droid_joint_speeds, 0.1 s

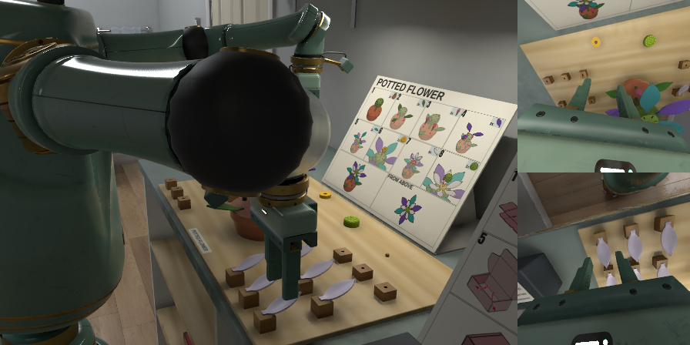R joints 120 72 -125 140 108 -90 93, 338 -289 77, 1 0 -100, -1 100 0, 42. L joints 100 19 -80 77 133 -126 -102, 561 97 182, -2 1 -100, -39 -92 0, 46. Torso joints 279. Base. Camera 97 -823 434, 34 88 -32, 93 -36 -1

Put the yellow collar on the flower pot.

[0.00, 0.00, 0.00, 0.00, 0.00, 0.00, 0.00, 0.62, -0.34, -0.40, 0.05, -1.11, -0.73, 0.47, -0.12, 0.58, 0.000, 0.000, 0.000, 0.00]
